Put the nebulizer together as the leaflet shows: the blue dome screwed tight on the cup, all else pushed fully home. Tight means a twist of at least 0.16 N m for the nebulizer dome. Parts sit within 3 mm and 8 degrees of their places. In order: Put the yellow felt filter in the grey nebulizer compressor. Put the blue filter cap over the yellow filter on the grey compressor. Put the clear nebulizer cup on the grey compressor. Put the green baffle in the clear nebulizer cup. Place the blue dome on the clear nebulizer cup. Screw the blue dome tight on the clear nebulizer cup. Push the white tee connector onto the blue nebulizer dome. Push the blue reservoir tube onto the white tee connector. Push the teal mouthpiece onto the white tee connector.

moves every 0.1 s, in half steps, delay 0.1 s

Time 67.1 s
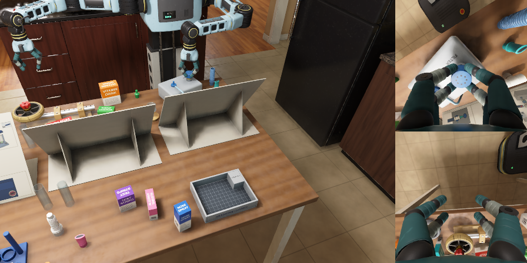C542 R306679560500600500596500528050t519467631i519533631m481533631r481467631e349623624 L494691571500600499599500487010t519513630i519486630m481486630r481515630e559632612

L501522504i501516493m501516493r501482492
L501518504i501516493m501516493r501482492
L500516502i501516493m501516493r501482492
L500516502i501516493m501516493r501482492
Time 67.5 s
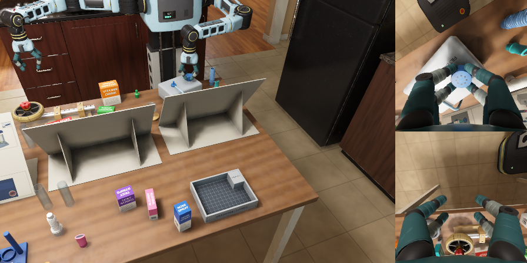C542 R306679560500600500596500528050t519467631i519533631m481533631r481467631e349623624 L494695571500600499599500487010t519513630i519486630m481486630r481515630e559634612

Li502516493m502516493r502482492
L502512502i502516493m502516493r502482492
Li502516493m502516493r502482492
L501510504i502516493m502516493r502482492
Lt498491496i502516493m502516493r502483492
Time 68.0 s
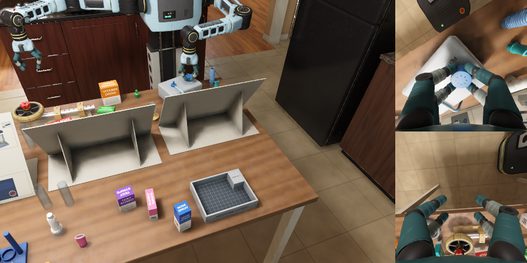C542 R306679560500600500596500528050t519467631i519533631m481533631r481467631e349623624 L494695571500600499599500487010t519513630i519487630m481486630r481515630e559634612

R502498502 Li502516493m502516493r502483492
L501508504i502516493m502516493r502482492
L501502504i502516493m502516493r502482492
L501494504i502516493m502516493r502482492
Li502516493m502516493r502482492
L501494504i502516493m502516493r502482492
Li502516493m502516493r502482492
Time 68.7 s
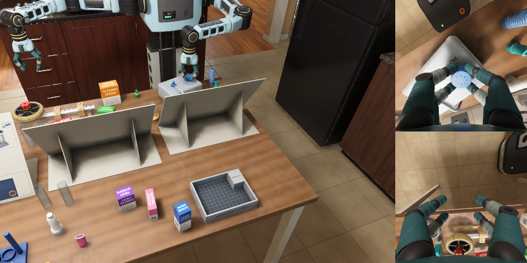C542 R306679560500600500596500528050t519467631i519533631m481533631r481467631e349623624 L494695571500600500599500487010t519513630i519486630m481486630r481515630e559634612

Li502516493m502516493r502482492
Li502516493m502516493r502482492
Li502516493m502516493r502482492
Lt499495498i501508497m501508497r501491497
Lt500500499i500501500m500501500r500500499
Lt500502500i500498500m500498500r500502500
Lt500504500i500496500m500496500r500504500
Lt500509501i500491500m500491500r500508500
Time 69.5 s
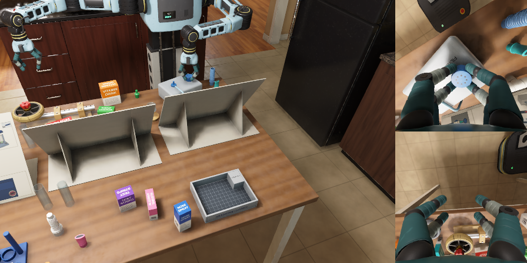C542 R306679560500600500596500528050t519467631i519533631m481533631r481467631e349623625 L494694571500600499599500487016t519516630i519484630m481483631r481518630e559634612

Lt499510501i500490500m500490500r500509500
Li500493500
Lt500503500m500497500r500502500
hold
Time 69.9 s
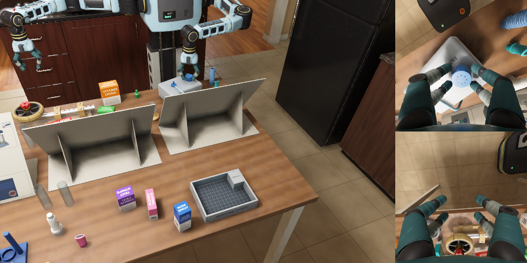C542 R306679560500600500596500528050t519467631i519533631m481533631r481467631e349623624 L494694571500600499599500487034t519525631i519475631m481474631r481526630e559634612

hold
R530498496 L500474502
R560500486498498500500 L503450504
R597500474498496500500 L510436510
R622502467 L521438522
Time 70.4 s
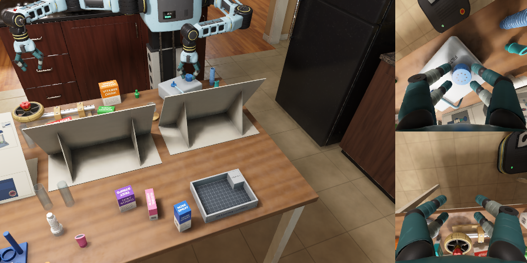C542 R311679559500600500596500528050t519467631i519533631m481533631r481467631e349622627 L494690571500600499599500487034t519525631i519475631m481475631r481525630e560631612

R636502464500494498500 L539444543
R641504463e500504498 L558452562
R643504463502494498500 L572462575
R645504462 L578472582
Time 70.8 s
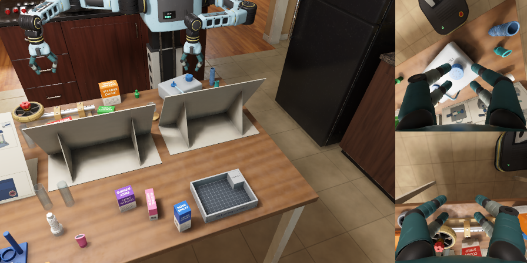C542 R332680552499600500595501531050t519467631i519533631m481533631r481467631e349622628 L501681577500600499599500487034t519525631i519475631m481475631r481525630e569628618

R645504460500494498500 L578488584
R643504461 L574502581
R643506461500494498500e501506447 L558516562
R643506461e505510434 L537522541
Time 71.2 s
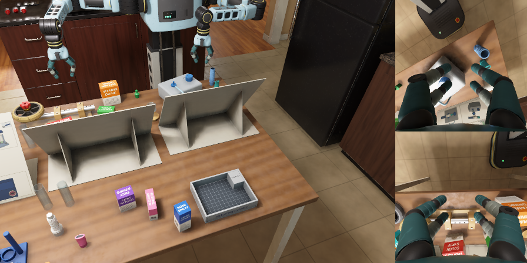C542 R355681546499600500594501533050t519467631i519533631m481533631r481467631e349622621 L513679590499600498599500487034t519525631i519475631m481475631r481525630e580628630

R643506461500494498500 L519520521
R641506461
R641508461500494498500 L503504505
R643508463
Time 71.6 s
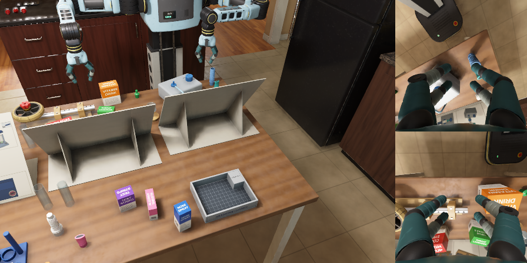C542 R377682539499600500593501536050t519467631i519533631m481533631r481467631e351623609 L516682593500600499599500487034t519525631i519475631m481475631r481525630e582629632

R643508463500494498500
R643508463
R641508463498494498500
R641510463
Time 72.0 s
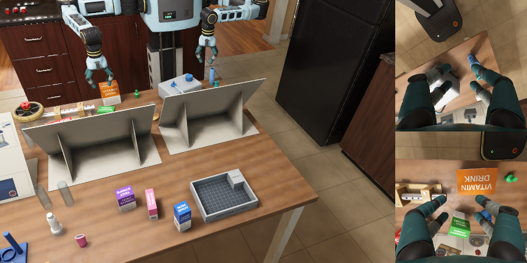C542 R400684532499600500592500538050t519467631i519533631m481533631r481467631e357624592 L516682593500600499599500487034t519525631i519475631m481475631r481525630e582629633

R641510461498494498500
R641512463
R641514461500494498500e589508404
R639516463
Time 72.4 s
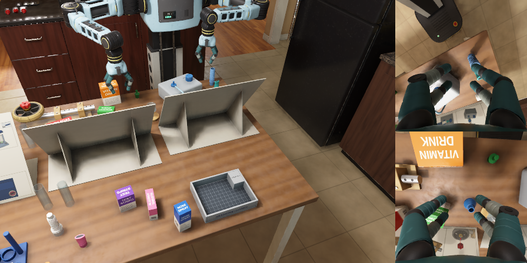C542 R422686525500600500591500541050t519467631i519533631m481533631r481467631e369626576 L516682593500600499599500487034t519525631i519475631m481475631r481525630e582629633

R639520461498494498500
R634524465
R610528471498496498500
R581530479
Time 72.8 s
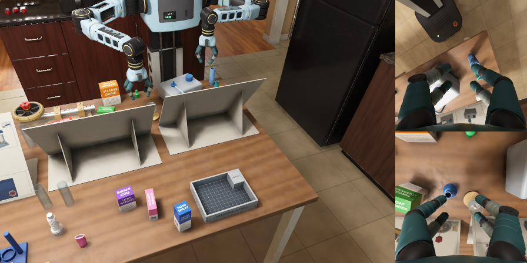C542 R444689519500600500590500543050t519467631i519533631m481533631r481467631e385628564 L516682593500600499599500487034t519525631i519475631m481475631r481525630e582629632

R547522488
hold
hold
hold
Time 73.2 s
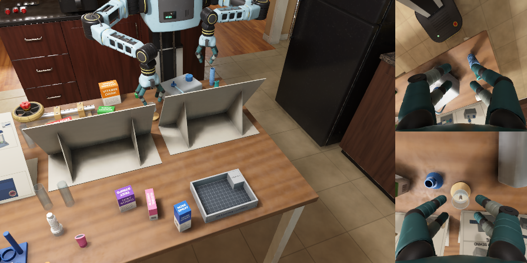C542 R453693517500600500590500544050t519467631i519533631m481533631r481467631e390629561 L516682593500600499599500487034t519525631i519475631m481475631r481525630e582629633

hold
hold
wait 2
R499498504
hold
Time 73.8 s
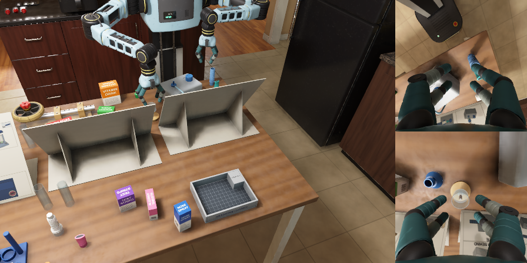C542 R453693517501600500590500544050t519467631i519533631m481533631r481467631e390629562 L516682593500600499599500487034t519525631i519475631m481475631r481525630e582629633

hold
hold
R500516502t500504500i500496500m500496500r500504500
R498536502500500502500t500506500i500491499m500491499r500509499
R498552502t500503500i500496500m500497500r500504500
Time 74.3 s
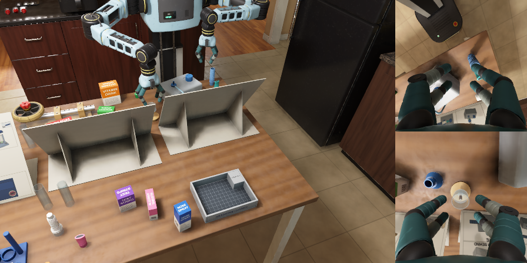C542 R452694517501600500590500544047t519469631i519532631m481532631r481468631e390630561 L516682593500600499599500487034t519525631i519475631m481475631r481525630e582629633

R498554502t500507499i500489498m500489498r500511498
R498538502t500499500i500502500m500501500r500498500
Rt500499500
R498506502i500505501m500505501r500495501
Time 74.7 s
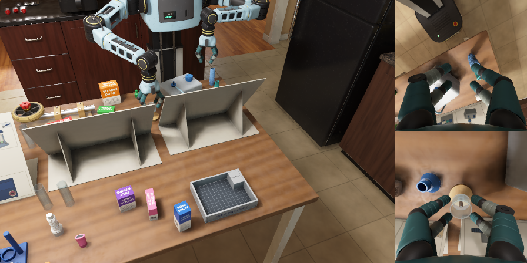C542 R452702517500600500590500544036t519473631i519525630m481525630r481475630e391633561 L516682593500600499599500487034t519525631i519475631m481475631r481525630e582629633

hold
hold
hold
Rt500504500i500495500m500495500r500505500
hold
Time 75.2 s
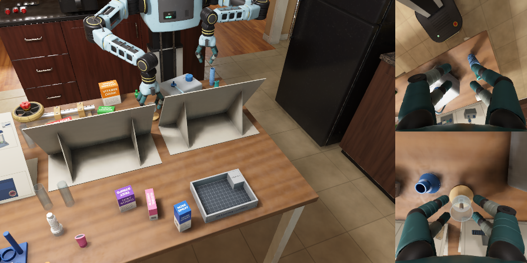C542 R452703517500600500590500544040t519472631i519528631m481528631r481472631e391633561 L516682593500600499599500487034t519525631i519475631m481475631r481525630e582629633

Rt500504500i500495500m500495500r500505500
Rt500504500i500495500m500495500r500505500
Rt500504500i500495500m500495500r500505500
Rt500504500i500495500m500495500r500505500
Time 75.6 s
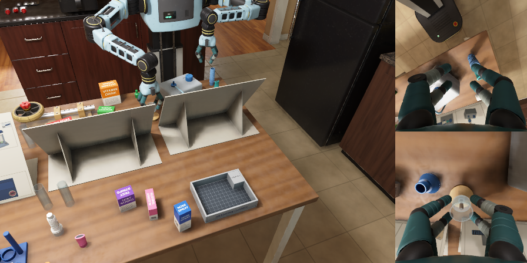C542 R452702517500600500590500544029t519477631i519522631m481522631r481478631e391633561 L516682593500600499599500487034t519525631i519475631m481475631r481525630e582629633

Rt500504500i500495500m500495500r500505500
Rt500504500i500495500m500495500r500505500
Rt500500501i500499500m500499500r500501500
Rt500504499i500491497m500491497r500509497
